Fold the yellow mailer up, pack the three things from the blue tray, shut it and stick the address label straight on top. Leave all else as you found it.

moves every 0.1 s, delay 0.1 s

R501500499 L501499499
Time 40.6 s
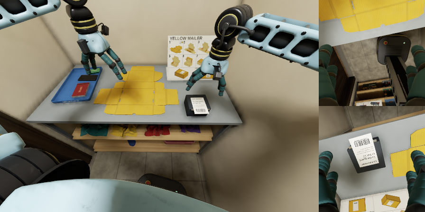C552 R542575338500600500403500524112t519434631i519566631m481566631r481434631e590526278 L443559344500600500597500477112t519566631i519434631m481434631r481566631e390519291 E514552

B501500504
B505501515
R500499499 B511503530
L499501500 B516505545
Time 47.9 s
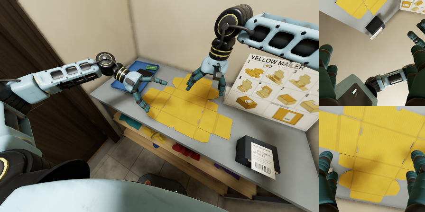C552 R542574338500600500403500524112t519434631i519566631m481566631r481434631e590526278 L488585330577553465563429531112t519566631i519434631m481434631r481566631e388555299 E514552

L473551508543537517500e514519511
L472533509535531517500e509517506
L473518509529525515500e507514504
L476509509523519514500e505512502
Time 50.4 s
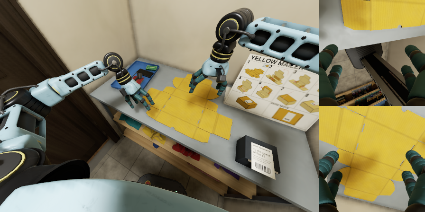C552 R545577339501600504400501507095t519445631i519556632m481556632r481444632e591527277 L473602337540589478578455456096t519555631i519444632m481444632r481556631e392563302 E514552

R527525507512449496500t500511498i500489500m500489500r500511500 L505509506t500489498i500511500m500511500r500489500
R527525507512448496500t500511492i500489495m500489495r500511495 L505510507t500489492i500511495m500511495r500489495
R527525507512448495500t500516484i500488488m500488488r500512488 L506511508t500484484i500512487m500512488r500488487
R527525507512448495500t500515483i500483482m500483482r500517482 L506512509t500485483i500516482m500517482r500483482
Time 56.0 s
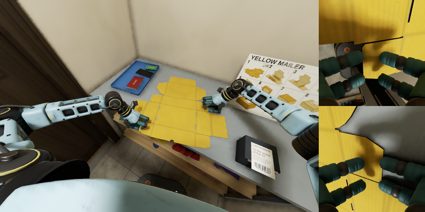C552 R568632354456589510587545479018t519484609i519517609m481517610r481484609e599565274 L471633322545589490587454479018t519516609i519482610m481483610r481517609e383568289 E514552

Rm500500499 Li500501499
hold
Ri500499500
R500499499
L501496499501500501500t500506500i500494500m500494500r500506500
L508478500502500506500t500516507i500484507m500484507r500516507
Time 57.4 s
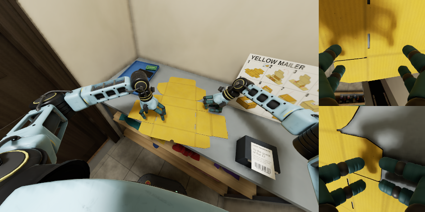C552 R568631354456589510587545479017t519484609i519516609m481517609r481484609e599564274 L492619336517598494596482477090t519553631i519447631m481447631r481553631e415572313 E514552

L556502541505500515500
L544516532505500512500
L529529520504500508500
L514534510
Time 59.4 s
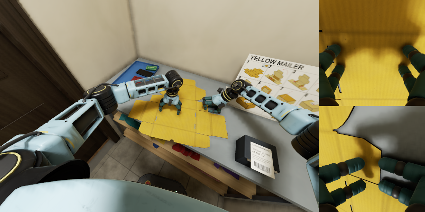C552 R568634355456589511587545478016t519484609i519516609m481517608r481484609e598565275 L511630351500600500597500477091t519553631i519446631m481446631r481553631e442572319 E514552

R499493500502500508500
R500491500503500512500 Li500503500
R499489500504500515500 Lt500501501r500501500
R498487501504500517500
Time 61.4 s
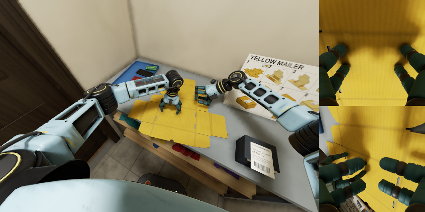C552 R546617360435575516572567482018t519484609i519517609m481517609r481484609e596565277 L511630351500600500597500477082t518551631i519454631m481451631r481546631e441572319 E514552

R482514504 Lt500501500i500489499m500496500r500511499
R485515503 Li500489499m500500501r500509499
R487515503 Li500488499m500501500
R487515503 Li500488499m500502500
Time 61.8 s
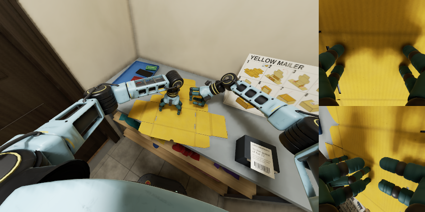C552 R541621361435574516572567482018t519484609i519517609m481517609r481484609e593566279 L511630351499600501597501476087t518553631i519450631m481445631r481555631e442572318 E514552

R489511502499502499500 Li500494499r500502500
R497493498495508497500 Lt501499501r500500501
R506473491489516494500 Lt501498501i500503500r500499500
R515458483484523491500 Li500506501r500498501
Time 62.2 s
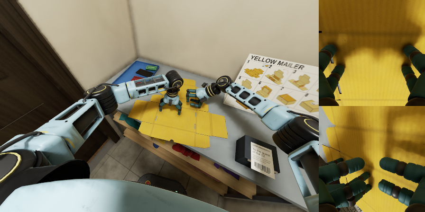C552 R538624362436575516572566480018t519484609i519517609m481517609r481484609e591567280 L511630351500600500597500476099t518555630i519439630m481446631r481558631e442572318 E514552

R522454474480528489500e529455484 Li500506501r500497500
R527459464478530488500 Lt501497501i500505501r500496501
R530466454477531487500 Lm500502501
R533472447476532487500 Li500504500r500496500
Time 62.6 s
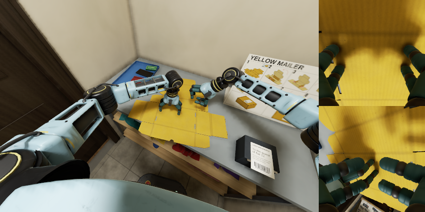C552 R544612355449584517569552450018t519483609i519517609m481517609r481484609e600556275 L511630351500600500597500476094t519554631i519444631m481446631r481556631e441572318 E514552

R533477446477530488500 Li500505501r500496500
R525484460482523491500 Lr500496500
R514491476 Lt500497501i500504501
Lr500497501
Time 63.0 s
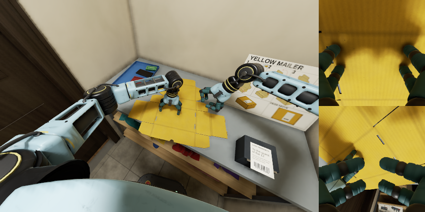C552 R554605340464593511553530421018t519483609i519517609m481517609r481484609e608547266 L511630351500600500597500476093t519554631i519445631m481446631r481554631e441573319 E514552

hold
Lt500496501i500505501m500503502
hold
R501500501501498500500
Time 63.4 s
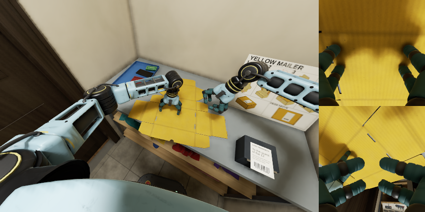C552 R556604337466594508549525417018t519483609i519517609m481517609r481484609e609545265 L511630351500600500597500476092t518554631i519446631m481446631r481553631e441573318 E514552

R507502506505489500500 Lt501496501
R515503512510479501500 Lm500504501
R521505517513471501500
R525507519515467502500
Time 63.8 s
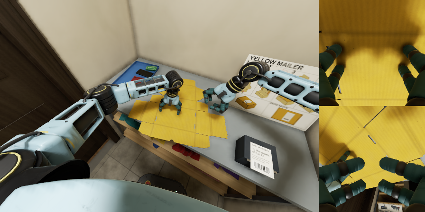C552 R559604339465593509559530425018t519483609i519517609m481517609r481484609e609547265 L511630351500600500597500476090t519554631i519448631m481446632r481553631e442572319 E514552

R526509521516465502500 Lt500496500m500504500
R525514521517465502500
R522524522515469501500 Li500502500r500499500
R517534522513474501500 Lm500504500
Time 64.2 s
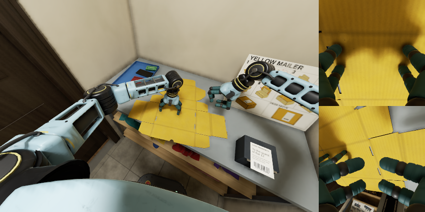C552 R566607346459591510580541457018t519483609i519517609m481517609r481484609e608552267 L511630351500600500597500476089t519552631i519448631m481446631r481553631e441573318 E514552

R511543519509482501500
R504547516 Lm500504501
R500549513 Li500501501
R497549511502499499500 Lt500498501
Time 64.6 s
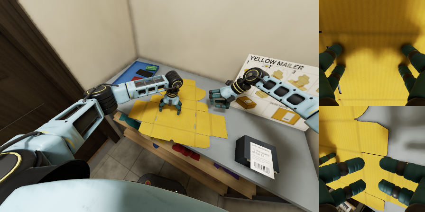C552 R570618351455589510586546477018t519483609i519517609m481517609r481484609e604557271 L511630351500600500597500476089t519553631i519448631m481446631r481553631e441573318 E514552

R497542508
R496533505
R496521503 Li500500501m500504501
R494512502 Lr500499501
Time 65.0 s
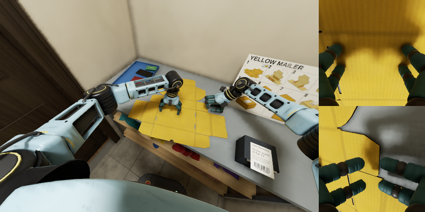C552 R569632354456589510586546479018t519483609i519517609m481517609r481484609e599564274 L511630351500600501597500476089t519553631i519448631m481447631r481553631e441573318 E514552

R493505502
R492501502
R493499501 Lt500499500i500499500
R495497501500500501500
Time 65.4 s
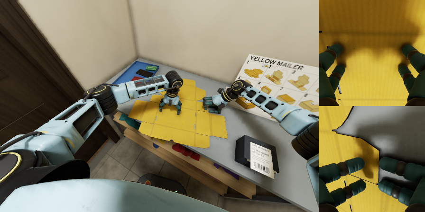C552 R568634355456589511586545478017t519483609i519517609m481517609r481484609e598565275 L511630351500600501597500476089t519552631i519448632m481447631r481553631e441573319 E514552

R497495500501500504500
R499493500502500508500
R499491500503500512500 Li500498500
R499489500504500515500i500499500m500499500
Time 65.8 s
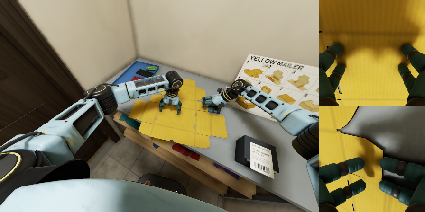C552 R567633355453588512585548479018t519483609i519517609m481517609r481484609e599565275 L511630351500600500597500476089t519552631i519448631m481447631r481553631e441572318 E514552

R498487500504500517500 Lt501500500m500503500
R497485501504500516500
R494484501503500512500
R492483502i500498500 Li500498500r500500499
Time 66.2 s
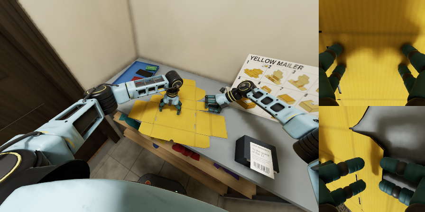C552 R566628355438577515575564481018t519483609i519518609m481518609r481484609e600568272 L511630351500600500597500477089t519552631i519447631m481448631r481553631e441573318 E514552

R488482503m500498500e502492502 Lt499501500
R484481504 Li500498500r500501500
R481481504 Li500497500m500501501
R477482505i500499500
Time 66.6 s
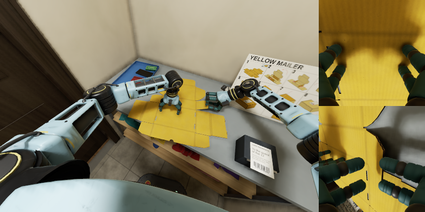C552 R564622356435574516572567482017t519483609i519516609m481516609r481484609e601564272 L510630351500600501597500477089t519553631i519447631m481448631r481553631e441572319 E514552

R475485506
R472487507 Li500498499
R470491507m500502502
R469494508i500502502 Lm500499500
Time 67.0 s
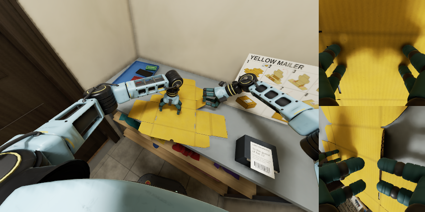C552 R557617357435574516572567482015t519483609i519514607m481514607r481484609e600562274 L511629351500600500597500477092t519553631i519445631m481448631r481553631e441572319 E514552

R469499508i500503503m500504503 Li500501500
R469504507i500504503 Li500502500
R472510507i500505504m500505504
R476514506i500506504m500506505 Lm500498500
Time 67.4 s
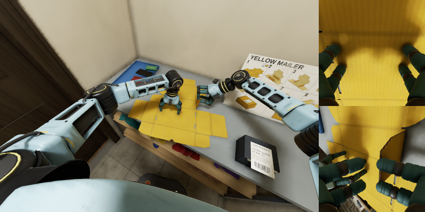C552 R550615359435574516572567482014t519483609i519513607m481513607r481484609e598562276 L511630351500600500597500477092t519553631i519445631m481448631r481554631e442572319 E514552

R479515505i500504503m500506504
R482514504i500501500
R484515503i500499499m500502501 Lm500497500
R486515503m500501500
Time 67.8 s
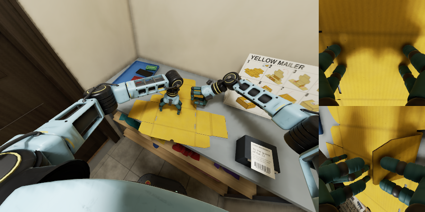C552 R543619361435574516572567482019t519483609i519518611m481519611r481484609e594564278 L511629351500600500597500477091t519553631i519446631m481448631r481554631e441572318 E514552

R487516503i500499499
R489512501499501499500m500500499 Lm500496500
R497494497494508497500m500499499
R506473492489516494500
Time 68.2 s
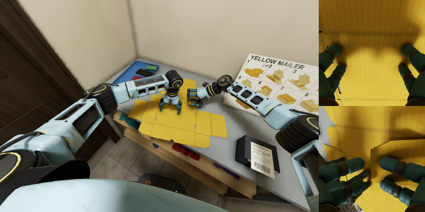C552 R539624362435574516572567482018t519483609i519517609m481519610r481484609e591566280 L511629351500600500597500477091t519553631i519446631m481448631r481554631e441572318 E514552

R515458483484524491500m500499500 Lm500495501
R521454475480528489500m500498500
R526459463478530488500m500498499 Lm500495500
R530466454477531487500e528458474
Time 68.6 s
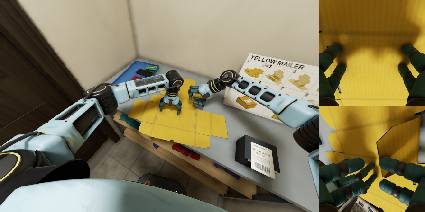C552 R542615358444581517571557459018t519483609i519517609m481518610r481484609e598557277 L511629351499600500597501477090t519553631i519446631m481448632r481553631e442572318 E514552

R533472447476531487500e527460469 Lm500495499
R533477447477530487500e522466471
R524484460482522491500 Lm500495499
R514490476489513494500
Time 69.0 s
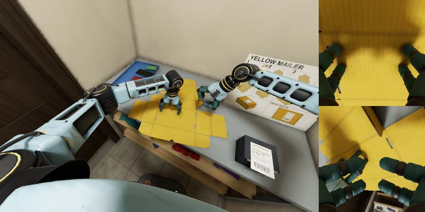C552 R552605343461591513557535426018t519483609i519517609m481517609r481484609e607545268 L511630351500600500597500477090t519553631i519446631m481447632r481553631e442572319 E514552

Lt500501499m500495499
Lm500495499
hold
L497507499t500501500
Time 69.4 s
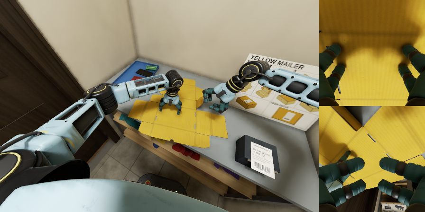C552 R556603337466594509550526417018t519483609i519517609m481517609r481484609e609542265 L511629351500600500597500477091t519553631i519446631m481447631r481553631e442572318 E514552

R496501497500502499500t500494500i500505500m500506500r500494500 Lt500500501
R479507484500511497500t500493500i500506500r500493500 Li500500501
R459513469500521494500 Li500500501
R442517456501529492500m500503500 Lt500499500m500499500
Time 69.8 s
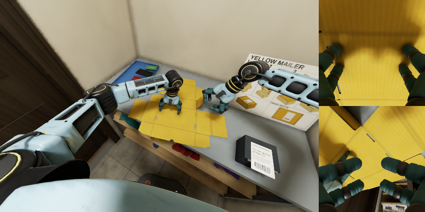C552 R553604335469594510546524414028t519478609i519521609m481521609r481478609e609541264 L511630351500600500597500477091t519554631i519447631m481443631r481554631e441572318 E514552

R434519450501533491500r500499500 Lm500501500
R431520447501535490500
R431521446501536490500 Lm500502500
R432522447502536490500 Lm500502501
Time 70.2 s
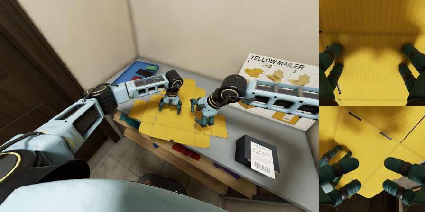C552 R534610321484597519517522404030t519477609i519523609m481523609r481477609e602536271 L511630351500600500597500477091t519554631i519447631m481443631r481554631e441572319 E514552

R434525449504535491500 Lm500503501
R442533458511530492500 Li500500501
R450543468519523492500 Lr500499501
R462552480527514493500e415525537 Lt500499501m500503501
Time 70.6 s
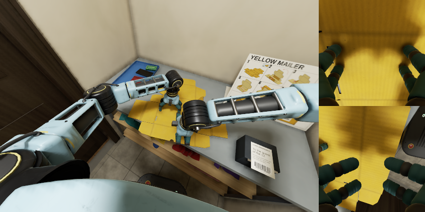C552 R516619306503596528485528405031t519477609i519523609m481523609r481477609e580536287 L511630351500600500597500477091t519554631i519447631m481445631r481554631e442572319 E514552

R472554491531507494500 Lm500503500
R484543506526502496500 Lm500503500r500498500
R493528517519501497500 Lt500498500m500503500
R500514522511500499500
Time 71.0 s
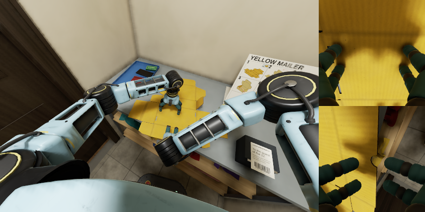C552 R508634305514584553480555419031t519477609i519523609m481523609r481477609e560546294 L511630351500600501597500477090t519554631i519447631m481447631r481554631e442572318 E514552

R503505519 Li500499500
R503498512 Lm500502500
R502494506
R501490503 Li500499500r500498501
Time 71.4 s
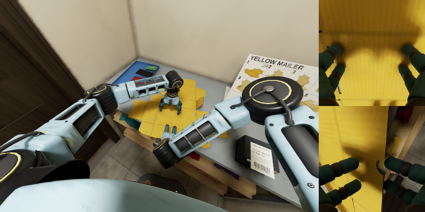C552 R508636310514580558481560422031t519477609i519523609m481523609r481477609e559546294 L511630351500600501597500477090t519553631i519447631m481447631r481554631e442572318 E514552

R500488501
R500485502
R501483502m500498499e505486498
R501482504498500500500
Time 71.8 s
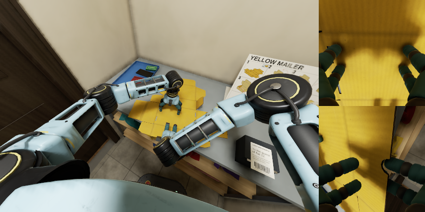C552 R508633310514580558481560422031t519477609i519523609m481525610r481477609e560544294 L511630351500600501597500477090t519553631i519447631m481447631r481554631e442572318 E514552

R502481506497500500500 Lm500502501
R507479508495500501500m500496498
R513478510494500502500m500495498 Lr500497501
R519479513493500502500m500494497
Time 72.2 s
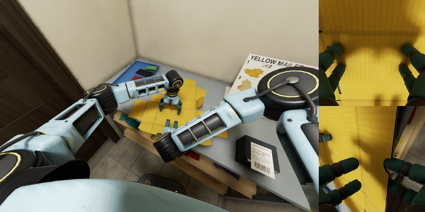C552 R509626312514582556481558421031t519477609i519524609m481526611r481477609e565538292 L511630351500600500597500477090t519553631i519447631m481447631r481554631e442572318 E514552

R522480515492500502500 Lm500501501
R524482518492500502500m500493497 Li500498500
R526484521492500502500m500493496 Lm500499501
R528487524491500503500i500499499m500493496
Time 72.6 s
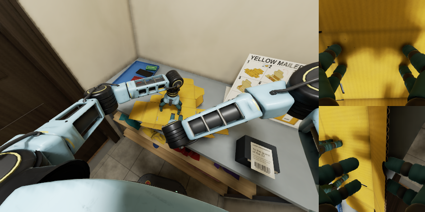C552 R515620316512586549480551416031t519477609i519524610m481525610r481477609e576534288 L511630351500600500597500477090t519553631i519446631m481450631r481554631e442572318 E514552

R529492526491500503500 Li500500499m500497500
R530496527492501502500e527496486 Lt500500501i500501500
R530501527e521499489 Lm500496500
R529506526e518502491 Lr500497500
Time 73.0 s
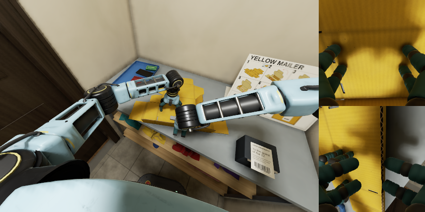C552 R523618323510590542479543412031t519477609i519523609m481522608r481477609e583533285 L511630351500600500597500477090t519553631i519446631m481449632r481553631e442572319 E514552

R529510525e515506493 Lt499500500m500495500
R526513521499500500500m500498501e512508495
R523514518 Lm500494499
R517515515m500499502
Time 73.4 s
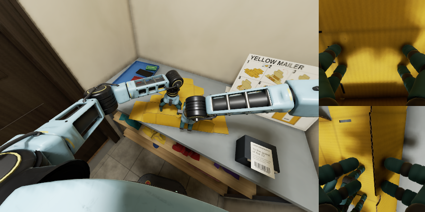C552 R531620330509591540478541411030t519477609i519523609m481520607r481477609e588533283 L511630351500600500597500477090t519553632i519447631m481449632r481551631e442572319 E514552

R511515513m500500502 Lt499501499m500494499r500501500
R506514511m500501502 Lm500494499
R503513508m500502502
R502510506m500503503 Lm500495499r500501500
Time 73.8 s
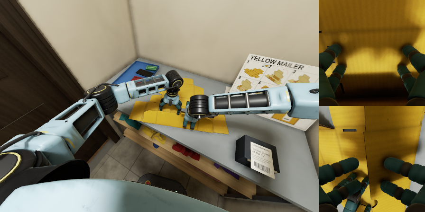C552 R535624334509592539478540411030t519477609i519523609m481520607r481477609e589536282 L511630351500600500597500477090t518553631i519447631m481447631r481552631e442572319 E514552

Ri500500501 Lt501500501m500499500
Rm500505506 Lm500502501
Ri500501502m500506506 Lt501500500m500503501r500501501
Rm500506507 Lm500503501
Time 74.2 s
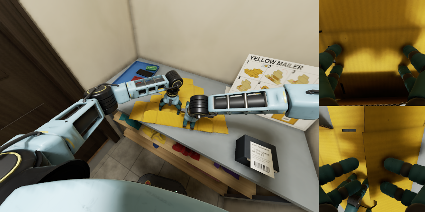C552 R536625335509592539478540411030t519477609i519522608m481519605r481477609e589537283 L511630352500600501597500477091t518554631i519447631m481443631r481553631e442573319 E514552

Rm500507508 Lt500499500m500504500
R502503503t500496502i500506505m500513510r500496502 Li500499500
R501490498t500485512i500522518m500531521r500483515 Lm500504500
R500476492500500499500t500476520i500535524m500542525r500475521
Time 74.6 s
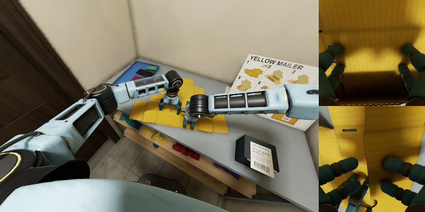C552 R536624335508592539478540411041t519471614i519528614m481524612r481472614e590536283 L511630352500600500597500477090t519553631i519447631m481446631r481553631e442573319 E514552

R499463488500499499500t500478517i500529519m500535521e507477488
R500456484i500515507m500517509e509473484
R508453477499498499500t500493503i500504502m500505503r500492503e517472476 Li500499500r500501500
R519456471499498500500
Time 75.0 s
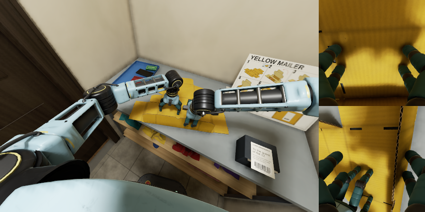C552 R536614331508592539479540411092t519449631i519557632m481560632r481451630e592531279 L511630351500600500597500477090t519553631i519447631m481447631r481553631e442572319 E514552

R535466466498498500500i500498500m500497500 Lm500502501
R547476462498498500500m500494499
R555484460498498500500i500497499m500494498
R556491461498497500500
